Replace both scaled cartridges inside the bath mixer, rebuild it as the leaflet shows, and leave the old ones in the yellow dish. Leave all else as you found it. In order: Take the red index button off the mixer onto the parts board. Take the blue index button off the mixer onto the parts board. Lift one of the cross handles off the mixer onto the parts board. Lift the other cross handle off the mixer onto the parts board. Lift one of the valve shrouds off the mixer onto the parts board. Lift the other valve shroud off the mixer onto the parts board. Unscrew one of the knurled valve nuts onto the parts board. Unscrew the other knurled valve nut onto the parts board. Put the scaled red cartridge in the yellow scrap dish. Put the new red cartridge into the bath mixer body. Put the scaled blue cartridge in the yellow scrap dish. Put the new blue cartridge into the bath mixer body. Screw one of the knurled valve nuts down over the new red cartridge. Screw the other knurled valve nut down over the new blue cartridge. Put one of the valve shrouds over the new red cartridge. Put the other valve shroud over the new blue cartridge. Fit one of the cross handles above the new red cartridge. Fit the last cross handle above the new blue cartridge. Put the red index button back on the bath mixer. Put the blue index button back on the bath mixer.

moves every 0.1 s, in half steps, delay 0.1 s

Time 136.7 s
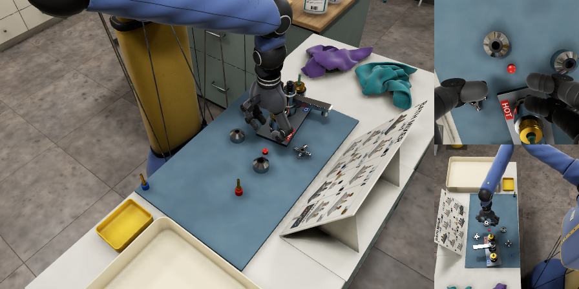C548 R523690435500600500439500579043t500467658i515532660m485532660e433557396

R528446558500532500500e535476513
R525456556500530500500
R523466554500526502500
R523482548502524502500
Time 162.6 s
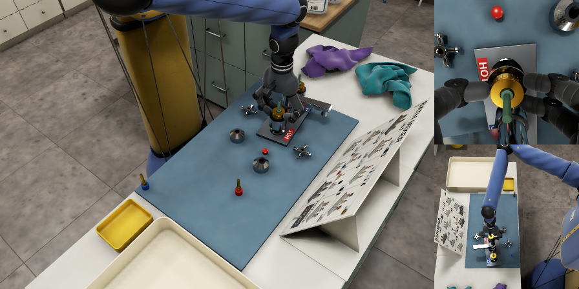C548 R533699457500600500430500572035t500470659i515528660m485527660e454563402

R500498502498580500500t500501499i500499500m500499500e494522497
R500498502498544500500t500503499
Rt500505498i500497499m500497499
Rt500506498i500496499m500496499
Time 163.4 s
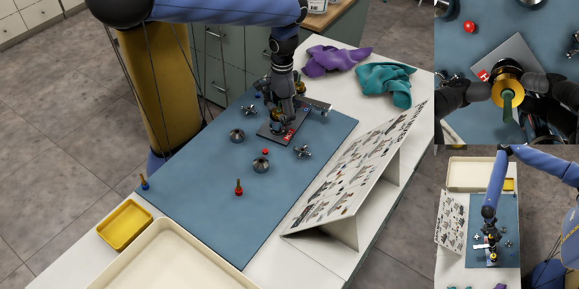C548 R533699457500600500460500592030t500473658i515525659m485525659e453567402

R500496504500404500500e509474505
R498496504500404498500
R498496504500404500500e511472507
R498496504500404500500
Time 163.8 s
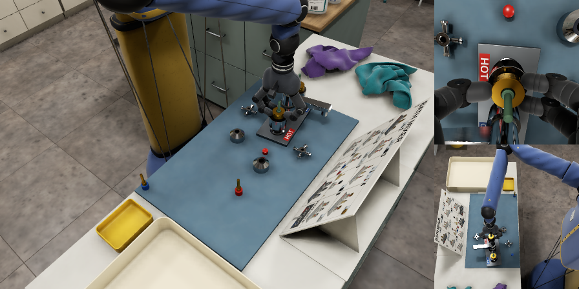C548 R533699457500600500409500542030t500473658i515525659m485525659e455561403

R498498504500404500500
R498498502500428500500t500502500i500499500m500499500
Rt500499500i500501500m500501500e502488502
R498498502500520500500t500498500i500502500m500502500
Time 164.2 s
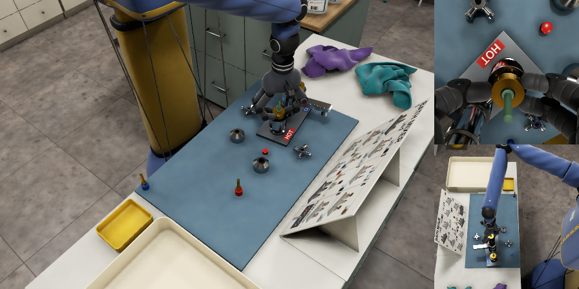C548 R533699458500600500402500478030t500473658i515525659m485525659e458555405

R498498502500566500500t500498500i500502500m500502500
R498498502500592500500
R500498502498598500500e487530491
R500498502498596500500
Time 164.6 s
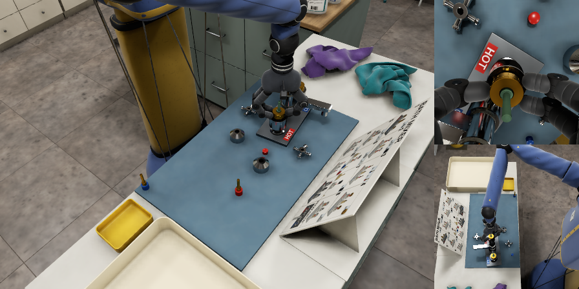C548 R533699458500600501401500517035t500470658i515527659m485527660e456559404

R500498504500594500500
R500498504500596500500e487528493
R500498504498596500500
R500498504498592500500t500502500i500497500m500497500
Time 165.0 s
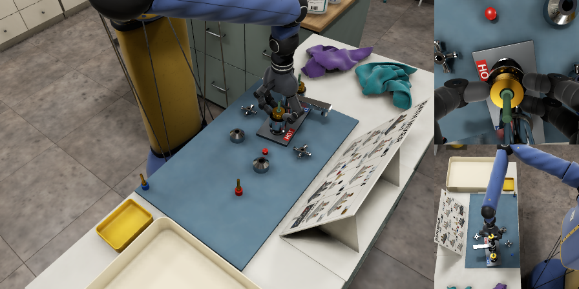C548 R533699458500600501438499578035t500470658i515527659m485527660e453565402

R500498502500558500500t500503500i500499500m500499500
R500498502500520500500t500505499i500499500m500498500
Rt500506498i500498499m500498499
R500498504500494500500t500506498m500497499
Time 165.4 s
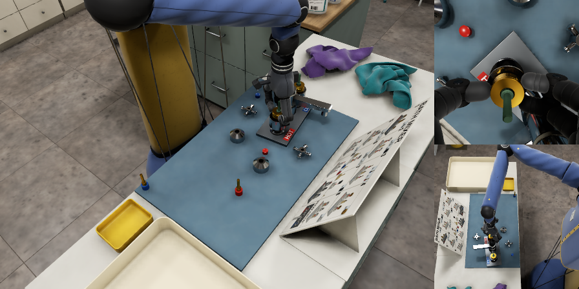C548 R533699457500600500478500598032t500471659i515526659m485526660e452569401

R500498504500462500500t500506498i500497499m500497499e506486503
R500496504500424500500i500497499m500497499
R501496506498404500500
R498498504500402500500e509476505
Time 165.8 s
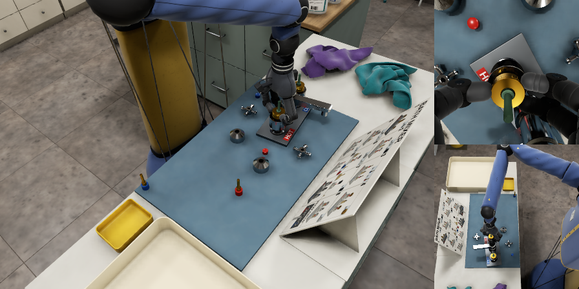C548 R533699457500600500451500587030t500473658i515525659m485525659e453566402

R498496504500402500500
R498496504500402500500
R498496504500402500500e511472507
R498498504500404500500
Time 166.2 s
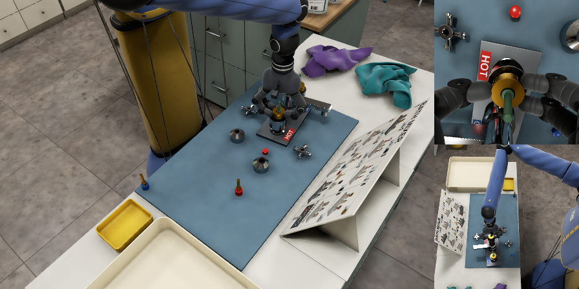C548 R533699458500600500405500532030t500473658i515525659m485525659e456560403

R498498504500416500500
R498496502500450498500
hold
hold
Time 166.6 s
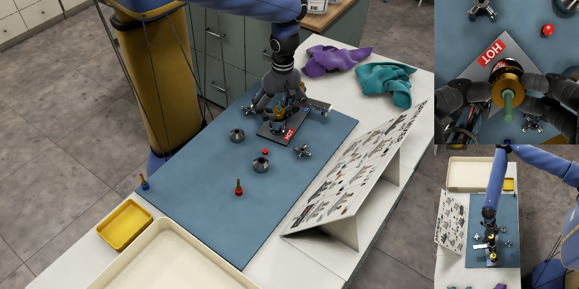C548 R533699458500600500403500476030t500473658i515525659m485525659e458555405

R500498502
hold
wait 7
Rt500503499i500498500m500498500
R498498502500506500500t500501500i500499500m500499500
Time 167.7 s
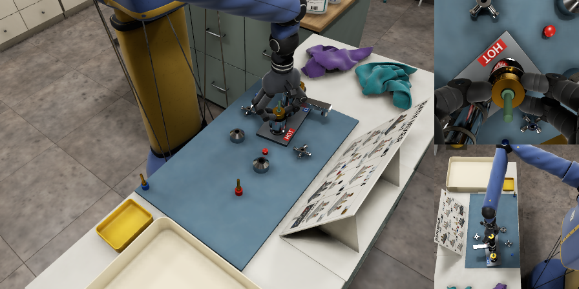C548 R533699458500600500403500476030t500473659i515525659m485525659e458555405

R498498502500540500500t500499500i500501500m500501500
R498498502500576500500t500498500i500503500m500503500
R498498502500592500500e489530493
R498498502500596500500i500501500
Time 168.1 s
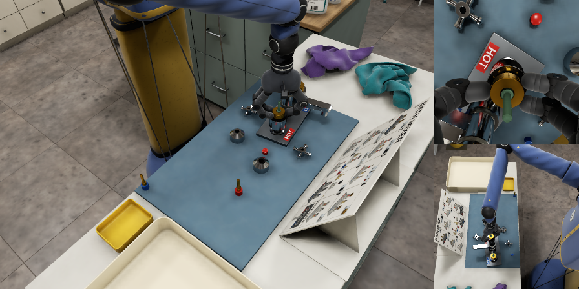C548 R533699458500600500401500514034t500471659i515527659m485527660e456558404

R500498504500596500500
R500498504500596500500e489532495
R500498504498596500500
R500498504498596500500t500500499
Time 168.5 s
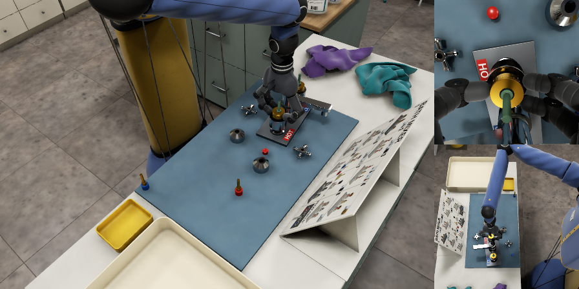C548 R533699458500600500435500576035t500470659i515527659m485528660e453564402

R500496502500582500500t500501499i500496500m500495500e492522497
R500498502500546500500t500501500i500496501
Ri500500501m500499500
Rt500503500i500501500
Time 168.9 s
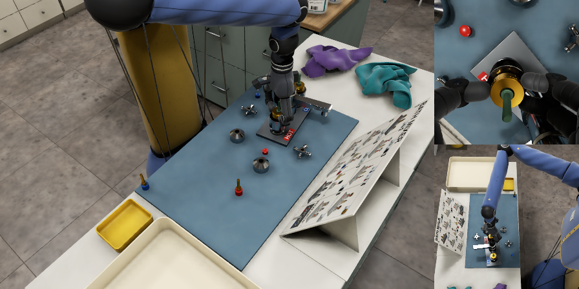C548 R533699458500600500478500598032t500470659i515525660m485525660e452569401

R500498502500486500500t500505498i500499498m500500499
R500498504500450500500t500506498i500497498m500497499
R500498504500416500500e506482503
R500496504500404502500t500506498i500496499m500496499
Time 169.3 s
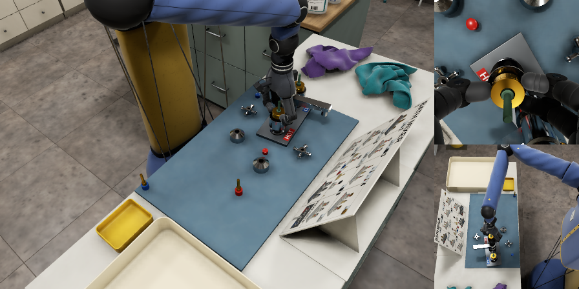C548 R533699457500600500446500584031t500472658i515525659m485525659e453566402

R500496504500404500500e509474505
R498498504500404500500
R498498504500404500500i500496499
R498496504500404500500e511472507
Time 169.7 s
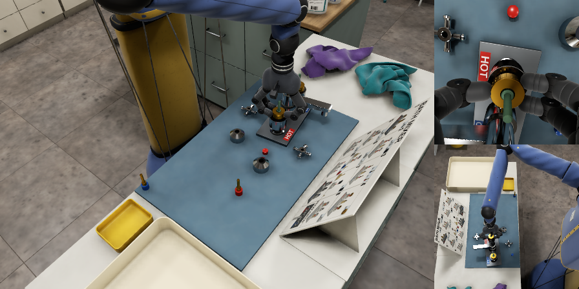C548 R533699458500600500407500536030t500472658i515525659m485525660e455562403

R498498504500404500500
R498498504498426500500t500503499i500498499m500498499
R498498502500464498500t500500499i500500499m500500501
R498498502500512498500t500498500i500502500m500502500
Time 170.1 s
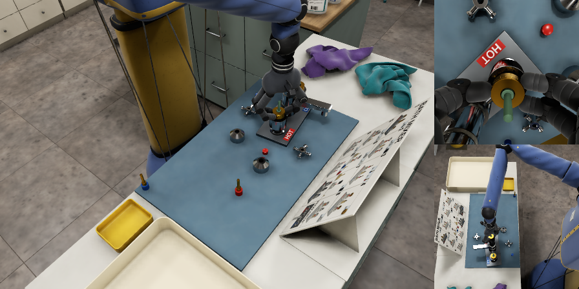C548 R533699458500600500403500476031t500472658i515525660m485525660e458556405

R498498502500560500500t500498500i500502500m500502500e489518493
R500498502500588500500
R500498502500596500500
R500498502500596500500e491530495
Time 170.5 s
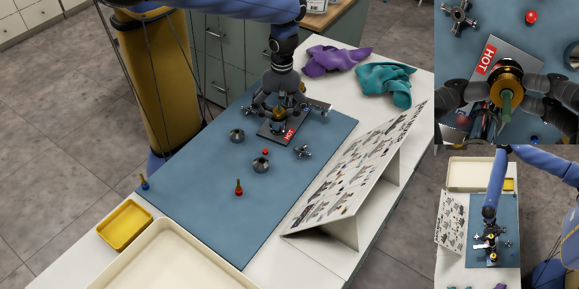C548 R533699457500600500405500531035t500470658i515527659m485527660e455561403

R500498504500596500500
R500496504500596500500
R498500504500596500500i500501500m500501500e492530497
R500498502498594500500t500502500i500499501m500499500
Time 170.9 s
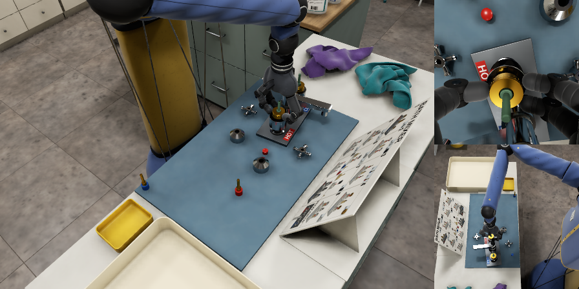C548 R533699458500600500443500582035t500469658i515527659m485527660e453565402

R500498504500566500500t500503500i500500501
R500498504500526500500t500505499i500498499m500498499
Rt500506498i500497499m500497499
Rt500506498i500496499m500496499
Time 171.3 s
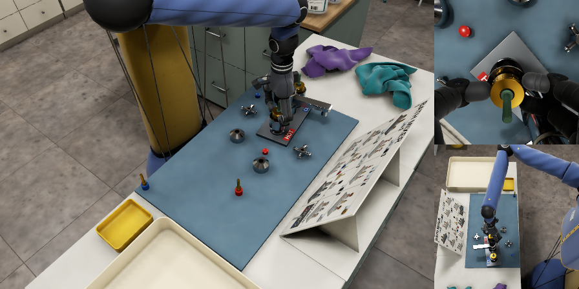C548 R533699457500600500478500598033t500471659i515526660m485526659e452569401

R500496504500468500500t500506498i500497499
R500496504500428500500
R500498504500406500500e513474507
R500498504498402500500
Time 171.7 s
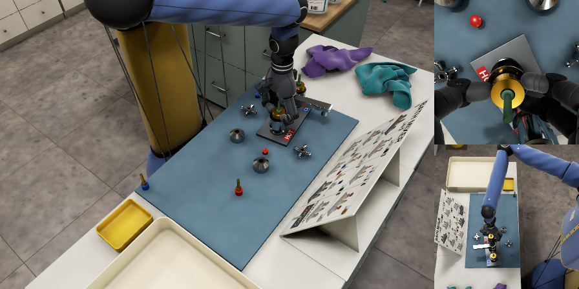C548 R533699457500600500446500584030t500472659i515525659m485525660e452567402

R500496504498402500500
R498496504500404500500e511476507
R498498504500404500500
R498496504500404500500
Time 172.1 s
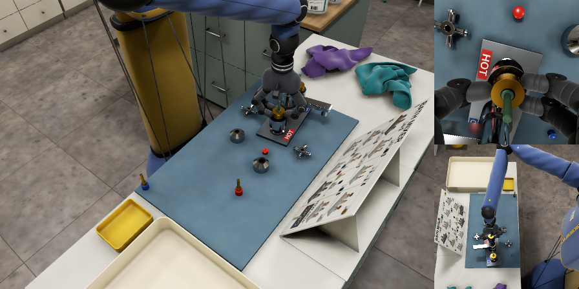C548 R533699457500600500404500527030t500472658i515525659m485525660e455561403

R498498504500410500500e507476505
R500498502500446500500
R502496504500482500500
R502492504
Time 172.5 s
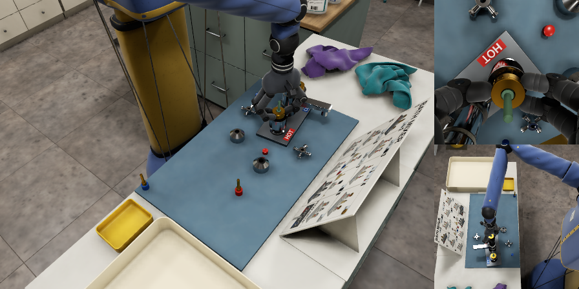C548 R533699458500600500403500475030t500473658i515525659m485525660e458556405

R500490502
R500486502
R500484504
R500486504
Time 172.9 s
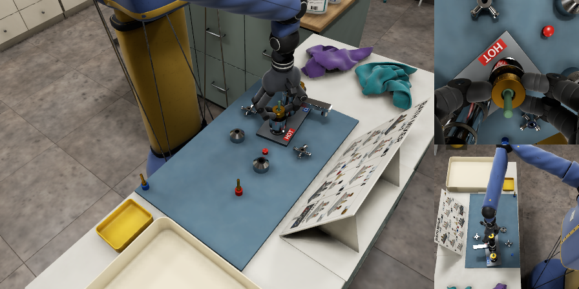C548 R533697458500600500403500475030t500473658i515526659m485526660e457555405

hold
hold
hold
R500470502
R500440502
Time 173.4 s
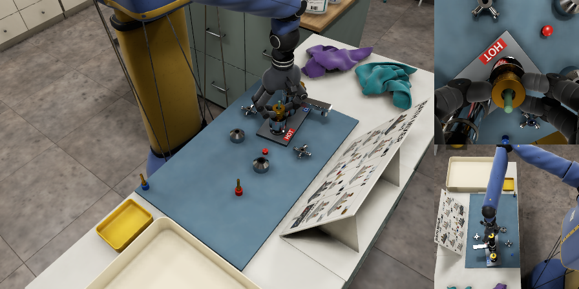C548 R533696458500600500403500476030t500473658i515526659m485526660e457554405

R500418502e480442502
R494412503
R471430489
R441464475
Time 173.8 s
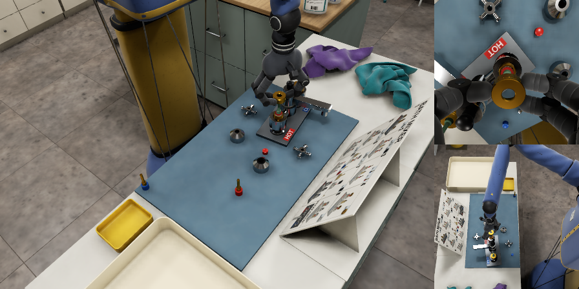C548 R533681457501600500403501476030t500473658i515526659m485526660e453542405

R424500463
R420530463e423518473
R429554469
R439568474
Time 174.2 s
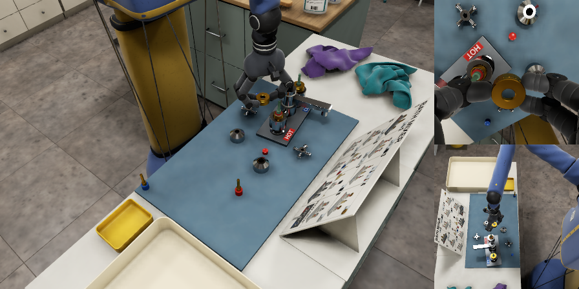C548 R518679450500600500403501476030t500473658i515526659m485526660e437541400

R444574477
R444576477
R443576475e438580480
R443574475e434582482
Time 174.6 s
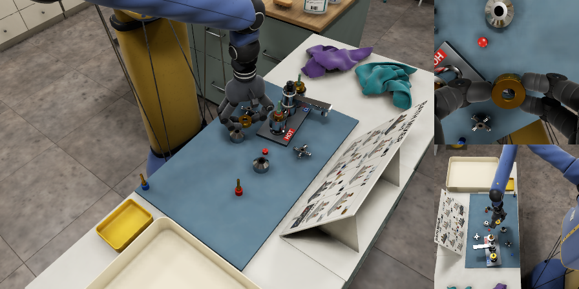C548 R506696443500600500403500476030t500473658i515526659m485526660e427553396

R448566477498500500500e447562489
R456554482
R469540489
R479526494
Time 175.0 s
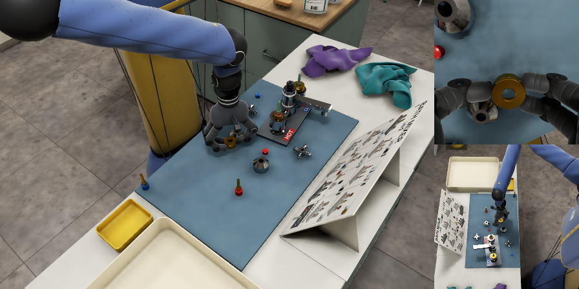C548 R494711437500600500403500475030t500473658i515526659m485526660e415566393

R490514499
R496502500
hold
R500496502
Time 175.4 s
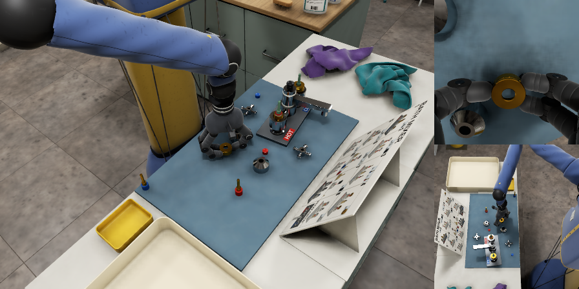C548 R492715436500600500403500475030t500473658i515526659m485526660e413569392

hold
R500500502
R500506502t500504499m500496498
R500510504
R500508504e488524497
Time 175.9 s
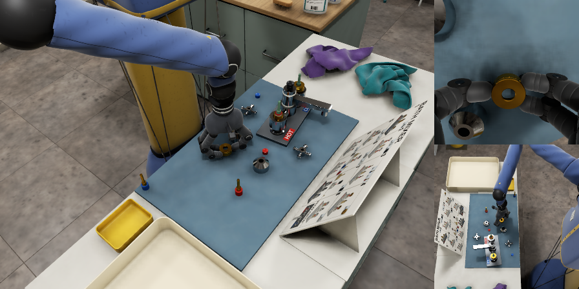C548 R492716436500600500403500476030t500473659i515526659m485526660e413570392

R500506504e480534498
R498504502
R500504502e488520499
R502502502e490514499
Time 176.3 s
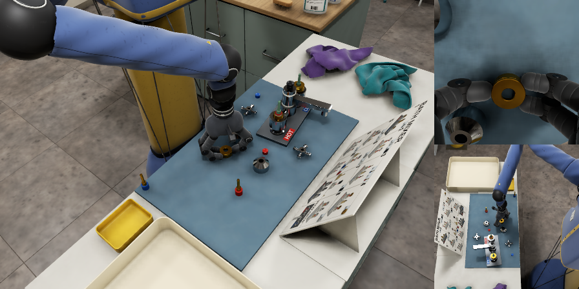C548 R492718436500600500403500475030t500473659i515526659m485526660e411575392

R500504504e494508499
R500502504
R500496502
hold
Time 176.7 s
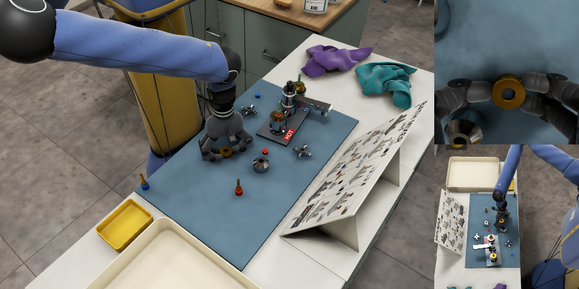C548 R492719436500600500403500475030t500473658i515526659m485526659e411576392

hold
hold
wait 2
R500498504t500503499
Rt500501500i500499500m500498500
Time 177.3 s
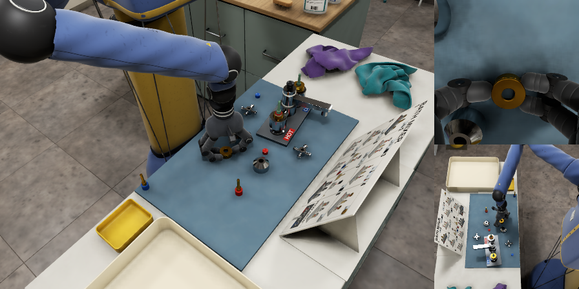C548 R492719436500600500403500475030t500473659i515526659m485526659e411576392

Rt500499500i500501500m500501500
Rt500498500i500502500m500502500
Rt500497500i500503500m500503500
Rt500496501i500504500m500504500
Rt500495501i500504500m500504500
Ri500502500
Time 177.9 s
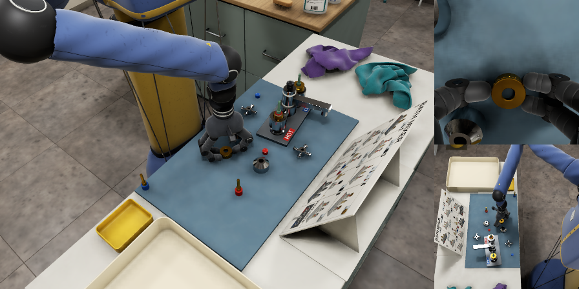C548 R492719436500600500403500476036t500470659i515529660m485529660e411576392

Rt500496500m500501500
hold
R500496502
R500482504
R500466504
